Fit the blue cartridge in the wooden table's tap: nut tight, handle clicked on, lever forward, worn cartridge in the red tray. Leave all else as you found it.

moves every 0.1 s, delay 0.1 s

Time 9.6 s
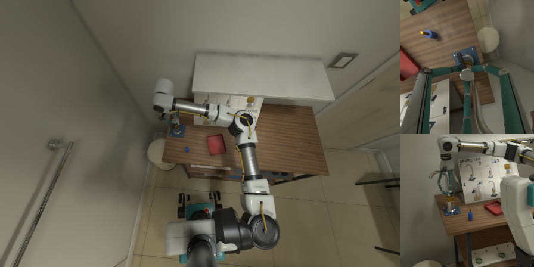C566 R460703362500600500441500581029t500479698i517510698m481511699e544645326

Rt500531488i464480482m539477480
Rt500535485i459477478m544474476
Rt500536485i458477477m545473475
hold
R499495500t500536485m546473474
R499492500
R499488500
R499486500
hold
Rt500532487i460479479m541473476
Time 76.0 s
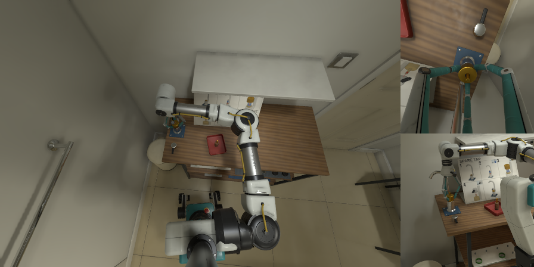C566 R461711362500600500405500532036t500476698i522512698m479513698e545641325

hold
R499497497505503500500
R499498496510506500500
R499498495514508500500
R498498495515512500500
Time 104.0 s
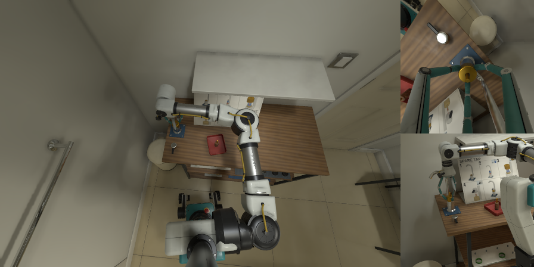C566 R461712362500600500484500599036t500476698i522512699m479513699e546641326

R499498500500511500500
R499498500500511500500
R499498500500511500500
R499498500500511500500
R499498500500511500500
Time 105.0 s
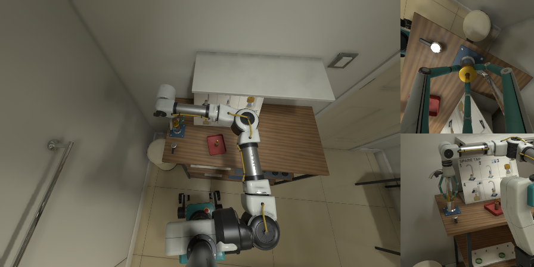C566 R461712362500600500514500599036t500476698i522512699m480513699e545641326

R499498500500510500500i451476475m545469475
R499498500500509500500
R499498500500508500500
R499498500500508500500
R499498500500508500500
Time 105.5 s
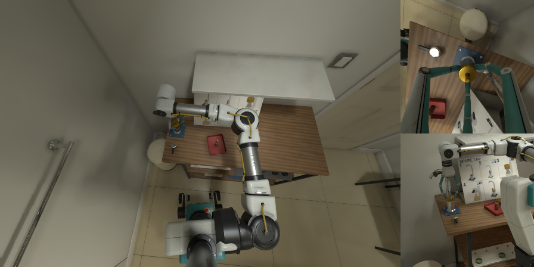C566 R461712362500600500528500596036t500476698i523512699m480513699e545640326

hold
Ri450478475m544468475
hold
hold
R499498500501505500500
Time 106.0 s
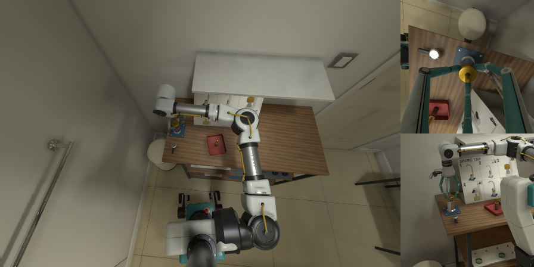C566 R461712362500600500532500595036t500476698i523512699m480514699e545640326

R499498500501508500500t500537486i449479475m543467475
R499498500500511500500
R499498500500511500500
R499498500500511500500
R499498500500511500500i449480475m542466475
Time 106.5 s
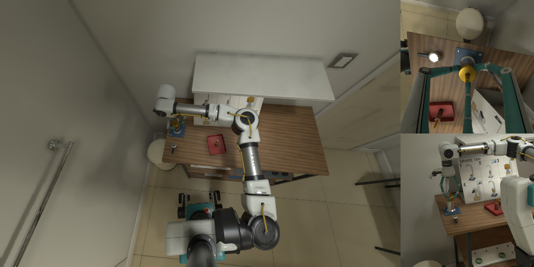C566 R461712362500600500543500590036t500476698i523511699m480514699e545640326

R499498500500512500500
R499498500500512500500t500536486i449482476m540465476
R499498500500512500500
R499498500500512500500
R499498500500512500500i447483475m539463475
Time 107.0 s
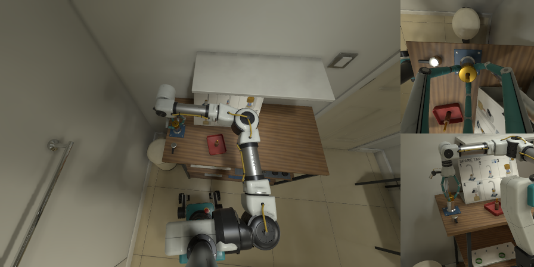C566 R461712362500600500556500583037t500476698i524510699m481516699e545640326

R499498500501512500500
R499498500501509500500t501536486i446485475m538460475
hold
Rt501536486i445487475m537458475
hold
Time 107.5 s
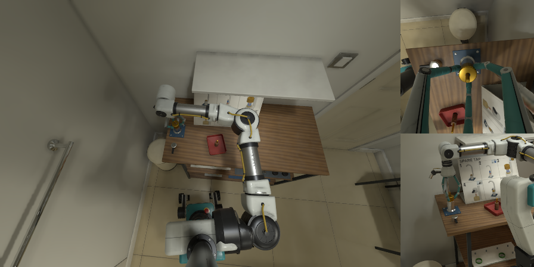C566 R460712362500600500563500577037t500476698i524510699m482516699e545639326

hold
R500498500500500500500t500519495i472490491m522481491
R500498500500497500500t500501500i500500501m501500500e499498500
Rt500499500i501500500m499500500
Rt500499500i501501500m498500500
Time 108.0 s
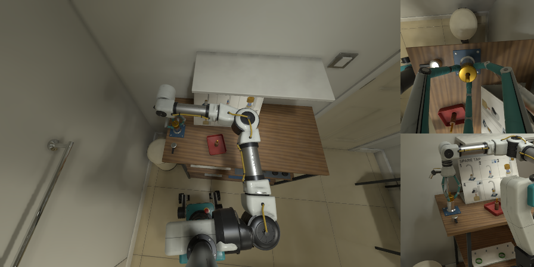C566 R461712362500600500561500579040t500474699i526510700m481517699e545639325

R499499500t500499499i501502499m498500499
Rt500499500i501502500m498501500
Rt500493500i505505500m492503500
Rt500491501i504505501m492501501
Ri503505500m493500500
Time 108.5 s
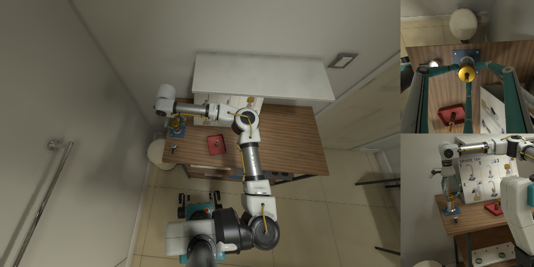C566 R461712362500600500561500579051t500468699i529514699m475519699e545638325

Rt500499500m497499500
R499494499t500498500i503503500m495501500
R499486499t500498500
R499473498
R499460495i501501500
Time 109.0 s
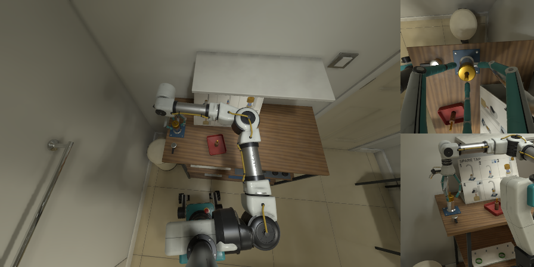C566 R461709362500600500561500579063t500462699i533519699m467519699e545638325

R498460492500495500500
R498471489500488500500
R498487487500482499500
R498495485500479499500e501499500
R497498483500478500500e502498500
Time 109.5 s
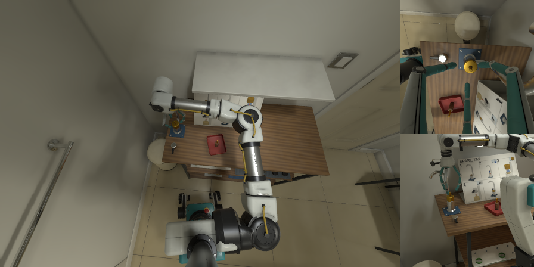C566 R460698359500600500550500587064t500462699i533519699m467520699e545632324

R497498482500478500500
R497499481500478500500
R497499481500478500500
R497500481499478500500
R497499482499478500500
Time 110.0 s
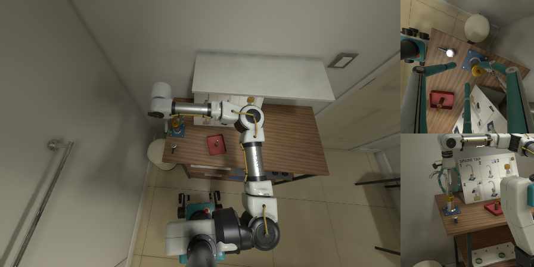C566 R459698351500600501516499599064t500462699i533519699m467520699e547632324

R497500482500477499500
R497500483500477499500
R497500483500478500500
R497501484500478500500
R498502485500478500500
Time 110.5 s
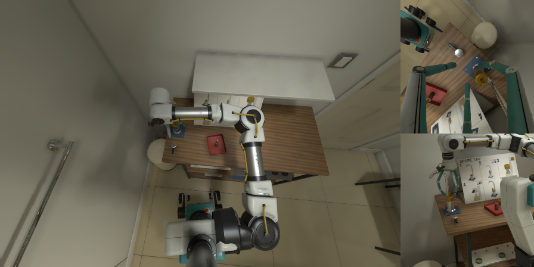C566 R458698344500600500482500598064t500462699i533519699m467520699e548634325

R498503487500478500500
R498503488500478500500e499504501
R498504489500478500500e500504501
R498508487500479499500e500506501
R497515483500482499500e500508501
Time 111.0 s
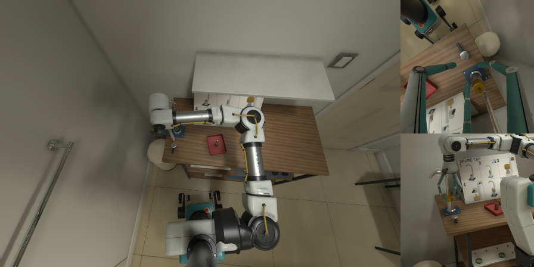C566 R458699339500600501454499589064t500462699i533519699m467520699e548635325

R497527482500488500500
R497538484500493500500
R498541489
R499534495
R499521497
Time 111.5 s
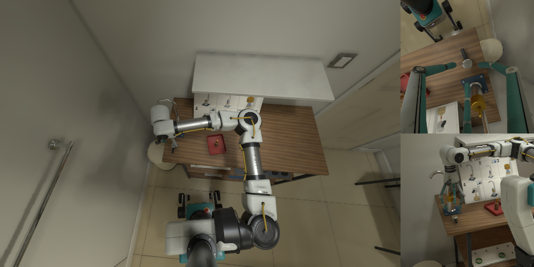C566 R457713334500600500441500581064t500462699i533519699m467520699e548642326

hold
hold
hold
R499500499
R498505499t500501500i498499500m501499500
R498512499t500511498i486492497m514492497
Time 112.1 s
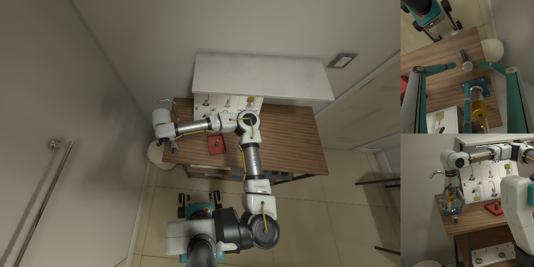C566 R457717334500600500442500581064t500462699i533519699m467520699e549645327

R498520499t500502500i498499500m502499500
R498525499t500508499i490494498m510494498
R498525499500500500500t500496502i505503502m495503502
R498522499t500498501
R499518499
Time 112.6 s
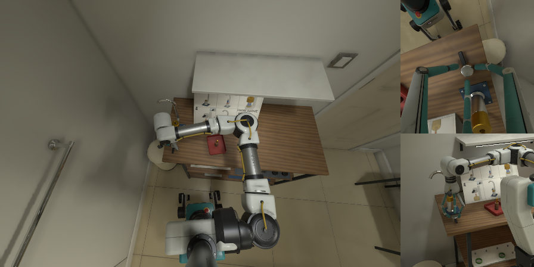C566 R457727334500600500442500581053t500466700i528516699m472516699e548651327

R500515499m498501500
R500509499500500500500
R499504499
hold
hold
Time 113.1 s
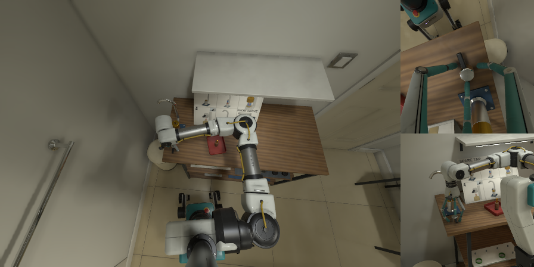C566 R457732334500600500442500581056t500465700i530517700m470517699e548653327

Rt500503500i497498500m502499500
Rt500509500i492496500m507496500
Rt500512500i489494500m510494500
Rt500511500i491495500m510494500
Rt500506500m504497500
Rt500502499i498499499
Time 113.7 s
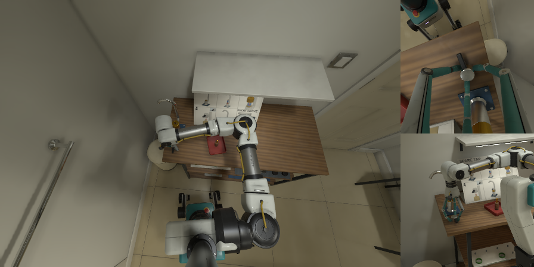C566 R457732334500600500442500581034t500477700i519511700m479512700e548653327

Rt500508497i489494496m510494496
Rt500515495i481489493m519489493
Rt500517495i479488492m522488492
hold
Rm521487492
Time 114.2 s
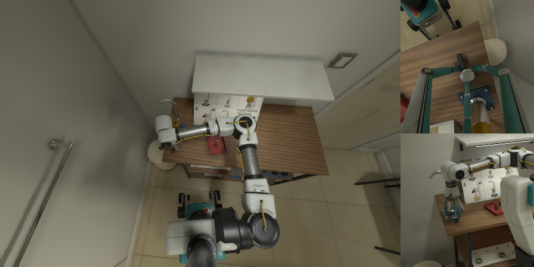C566 R457732334500600500442500581030t500479699i518510699m480512699e548653327

Rt500515495
hold
hold
R499491499e501493501
R499481499e501487500
R499464499
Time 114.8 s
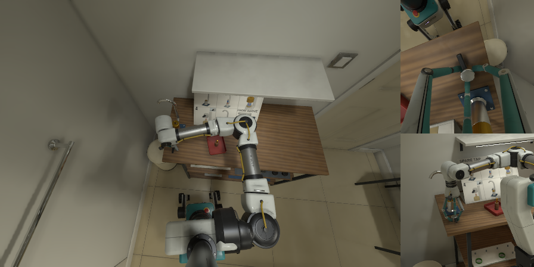C566 R457730333500600500442500581030t500480698i518510699m480512699e548651326

R499450499
R500440500
R500436503
R502439514t500514496i479490492
R503446527
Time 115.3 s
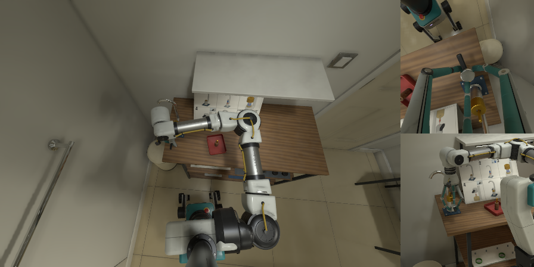C566 R457708335500600500442500581030t500480698i518511699m480512699e548639326

R505462543e496482497
R506477554e493490498
R506490555e492497499
R506496549
R504502535t500515496i478489492m523486491
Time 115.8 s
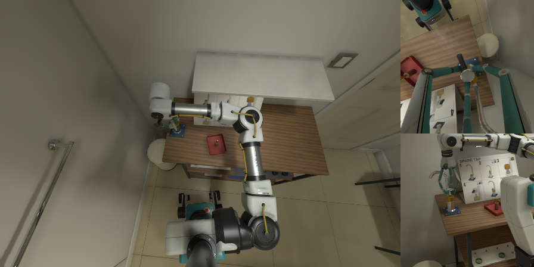C566 R459696352500600499442500581030t500480699i517511699m480512699e546634325

R502506521
R500510509
R500511503
R500508500
hold
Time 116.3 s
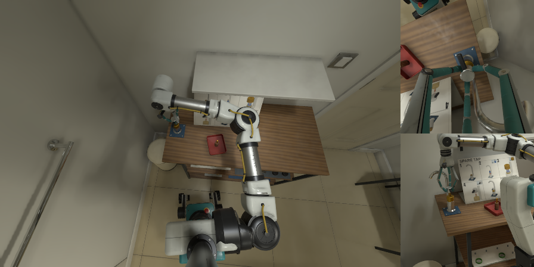C566 R460698362500600500442500581030t500480699i517511699m480512699e544636325

hold
hold
R499504499t500520493i472485488m530483487
R499508499t500522492i470484487m531483486
R499511499m532482486
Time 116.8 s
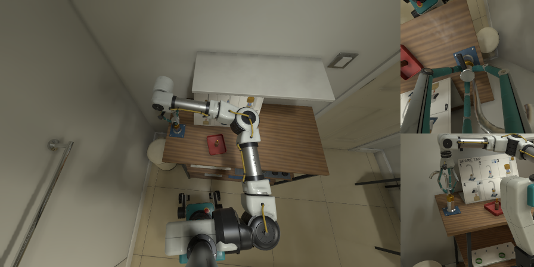C566 R460700362500600500442500581029t500480699i517511699m480512699e545637325

R499511499i469484487m532481486
R499509499t500523492i467483485m534480484
R499509499i466483485m534479484
R499509499t500525491i464482484m536479483
R499511499t500527490i462481482m539477481
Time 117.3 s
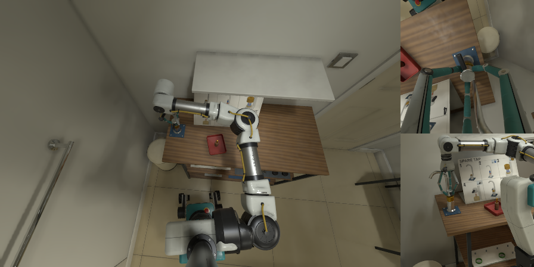C566 R460704362500600500442499581029t500480698i517510699m480512699e545640326

R499511500t500528490i461481482
R499511500t500530488i462478481
Rt500531488i461477480m540476481
Rm541476480
Rt500534486i458476478m543475478
R499509499t500535485i456475476m545474476
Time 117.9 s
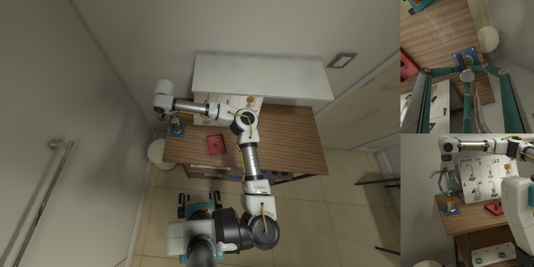C565 R460704363500600501442499581028t500480698i517509698m480511698e544640327

R499506499
R499502499t500536485i455475475m546473476
R499498499t500538484i453474474m548472474
R499496499
R499495499i453473473
hold
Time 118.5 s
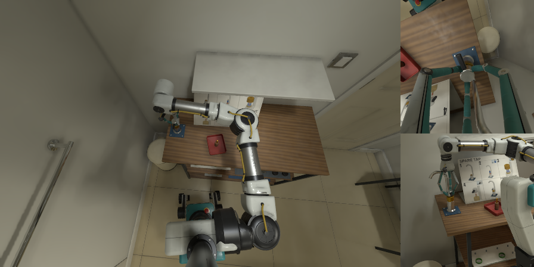C566 R460704362500600500442500581028t500480698i517509698m480511698e544640325

Rt500537484i454474474m547473474
hold
hold
R499497499t500519494i475486490m525485491
R499498499t500500501i500500501m500500501
R499499499t500499500i501500500m499500500
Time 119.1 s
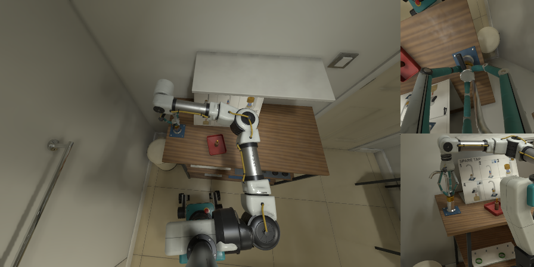C566 R460704361500600500442500581029t500479698i517509699m480511699e545640325

Rt500499499i501501499m499501499
Rt500499499i501501499m499501499
Rt500499500i501501500m499501500
Rt500491501i509506501m493504501
Rt500490501
Rt500493501
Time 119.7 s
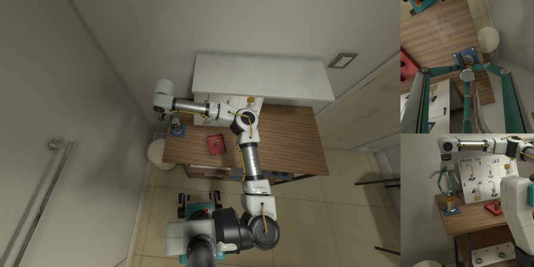C566 R460704362500600500442500581044t500472699i524514699m474515699e545640325

Rt500498501
R499500498
hold
hold
Rt500499500
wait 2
R500491499t500495500i505503500m495503500
R500483499t500490500i510506500m491505500e500490498
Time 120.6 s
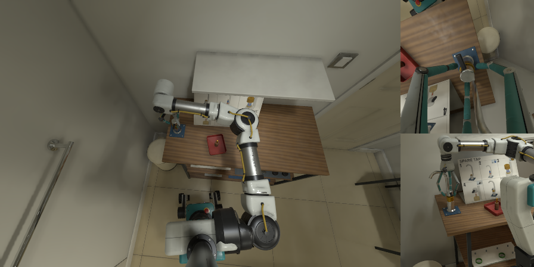C566 R460704362500600500442500581054t500466700i528516699m471517700e545640325

R501472494502500502500t500485500i514508500m487508500e507484498
R503466486504500503500t500487500i512507500m488507500
R506466471509500507500
R510469458513500510500
R511473447516500513500
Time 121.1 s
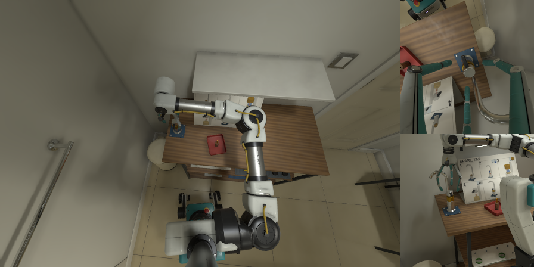C566 R462692357495600507442492581089t500449700i544525699m456526700e550634324

R512475444516500514500
R511477445515500513500e546494491
R509479450513500512500e537494491
R507484461510500509500e528494492
R504489472507500507500
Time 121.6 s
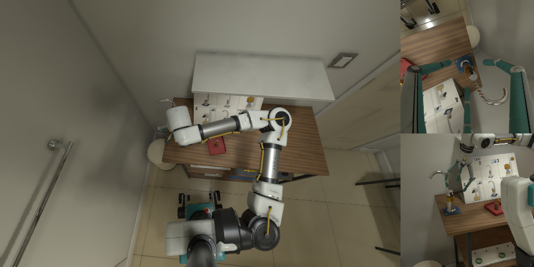C566 R465682336476593530447462576090t500449700i544526699m455526700e571630322

R501494485
hold
R499499498
hold
hold
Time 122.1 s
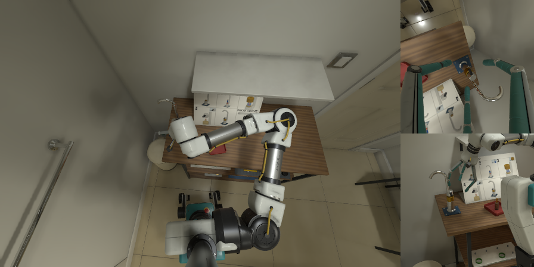C566 R465680332472590534448456574090t500449700i544526699m455526700e575629321

hold
R499499499
R499498500
hold
hold
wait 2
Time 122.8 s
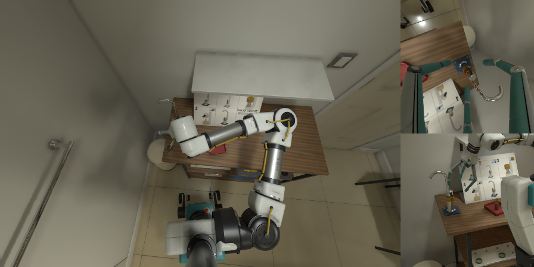C566 R465680332472590533448457574090t500449700i544526699m455526700e575629321

hold
hold
hold
hold
hold
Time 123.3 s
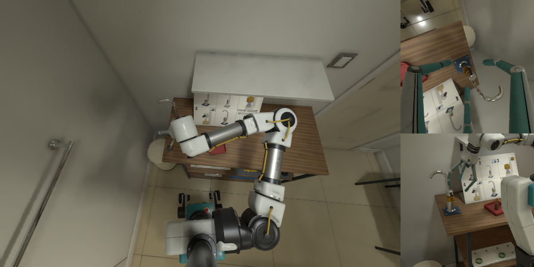C566 R465680332472590533448457574090t500449700i544526699m455526700e575629321

done
